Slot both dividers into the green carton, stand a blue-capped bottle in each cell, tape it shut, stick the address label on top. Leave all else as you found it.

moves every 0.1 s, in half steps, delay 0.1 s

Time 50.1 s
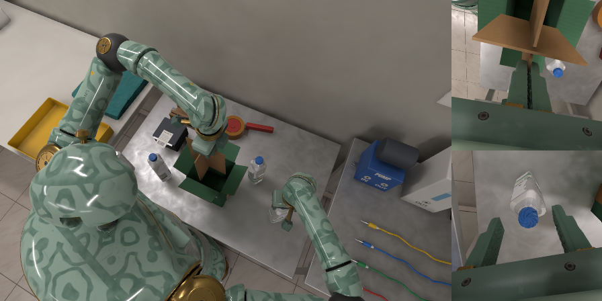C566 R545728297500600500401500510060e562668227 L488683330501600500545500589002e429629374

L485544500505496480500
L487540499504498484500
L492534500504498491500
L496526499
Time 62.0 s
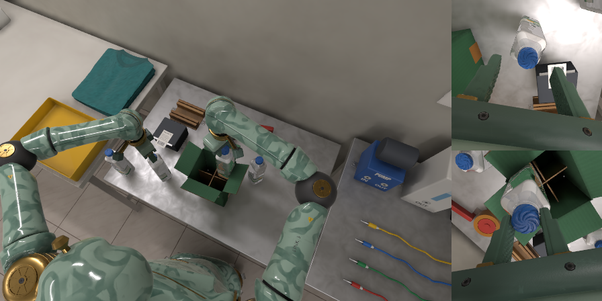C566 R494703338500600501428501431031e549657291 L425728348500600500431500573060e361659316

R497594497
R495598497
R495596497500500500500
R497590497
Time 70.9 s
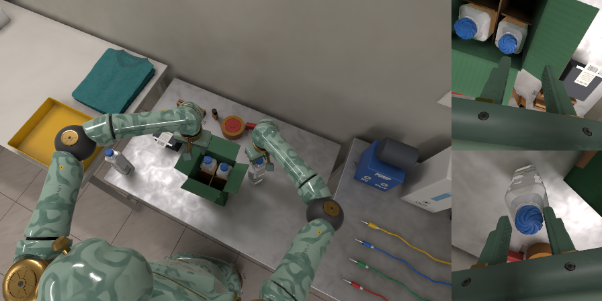C566 R527741345500600500409500459032e560678282 L466715348501600501404500529039e395648323

R500498500500500500493 L389498510498516501500
L389510510499518502505
L389518510501518502500
R500498500502500499493 L396520508500518500500
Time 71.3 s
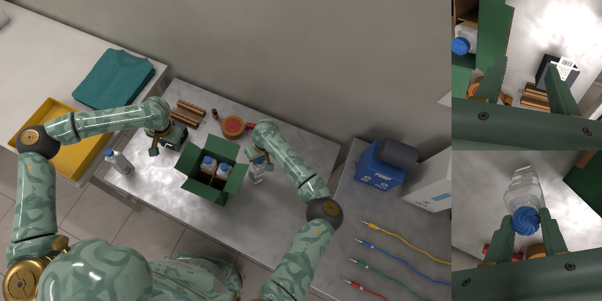C566 R527741345500600500409499459030e560678282 L442715349500600500408500540046e374650320

L433514504500512500500
L475504501
R502498499
hold
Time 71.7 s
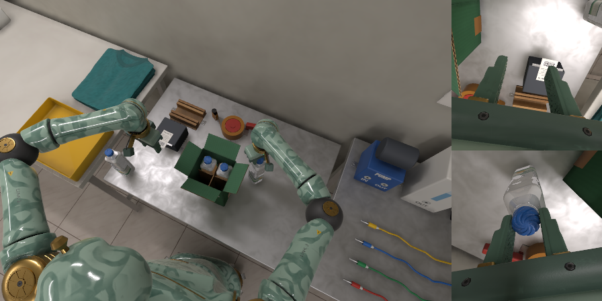C566 R527741345500600500409500459030e560678282 L431717350501600500411500546046e366652318

hold
hold
R498498501
R498496501
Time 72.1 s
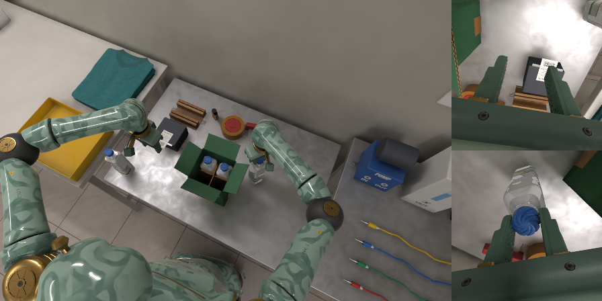C566 R527741345500600500409500459030e560678282 L431717350500600500411500546046e366652318

hold
hold
R498472499 L455508504500508500505
R498444499 L409518509500516500509
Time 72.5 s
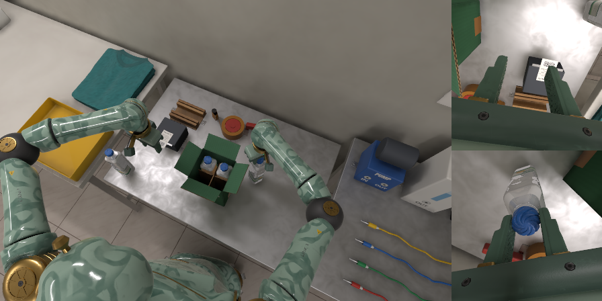C566 R526741346500600500409500459030e560678282 L431717350500600500411500546046e366652318

R498410501 L386522509500520500500
R498388499 L388522508500520500504
R499378498 L392520507500520500500
R500380500 L393520509500518500500
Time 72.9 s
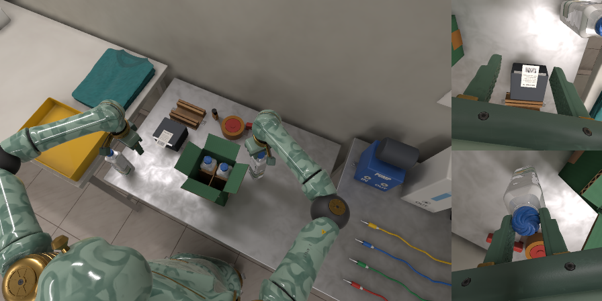C566 R526725346500600500409500459030e562669282 L410722352500600500418500558059e351657310

R498380501 L391522510500518500500
R498378499 L394522509502518501500
R499378498 L415516507502516501500
R499378498500498500500 L443510504500510500500
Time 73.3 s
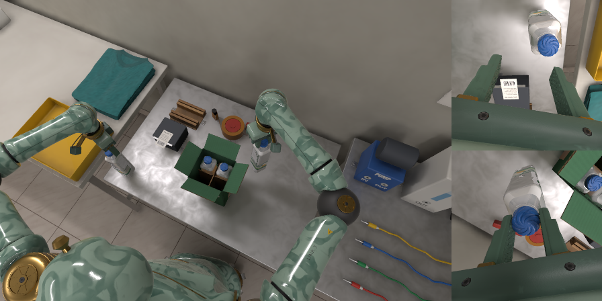C566 R526697346500600500409500459030e561651283 L385727354500600500428500569059e337662298

R498380501500488500500 L471504502500504500500
R489386499500474500500 L490500501501502502500
R459410489502462499500
R425440477502458499500
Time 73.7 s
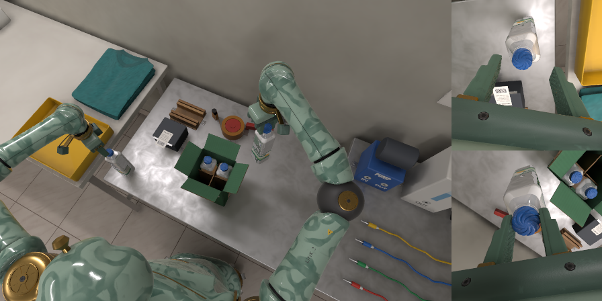C566 R526676346500600499413500451030e557640283 L379728354500600500431500572059e336662297

R401468472500456500500
R390486471500456500500 L499500498
R388496469500456500500e459502524
R392496470501458502500
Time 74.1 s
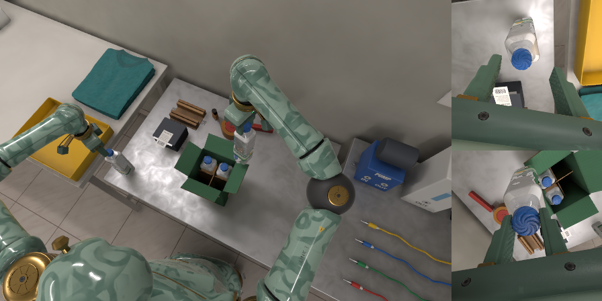C566 R504668339501600500436501423030e547635287 L379728354500600500431500572059e336662297

R412496475499466502500
R436496480500476500500
R468498488500488500500
R490496494500496500500
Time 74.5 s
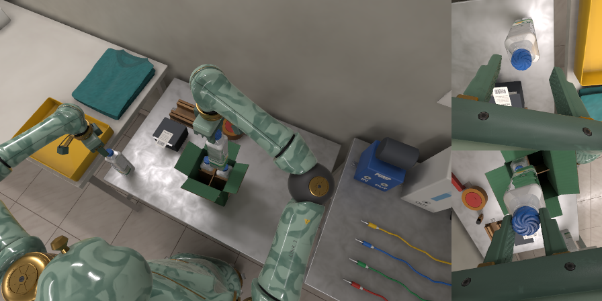C566 R487668334500600500455500411030e540635290 L379728354500600500431500572059e336662297

hold
hold
hold
hold
R497526476
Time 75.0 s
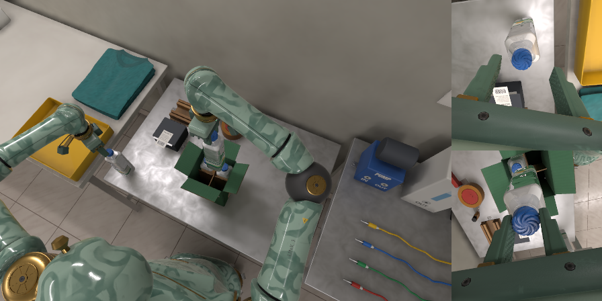C566 R487668334500600500456500410030e540635290 L379728354500600500431500572059e336662297

R495554454
R498568457 L501498498
R501564473
R504562478e519550503
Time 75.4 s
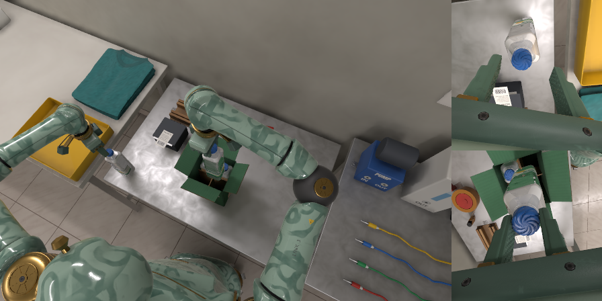C566 R486680327500600501456501410030e547643290 L379728354500600500431500572059e336662297

R506556478
R507554479
R506552484
R504552491
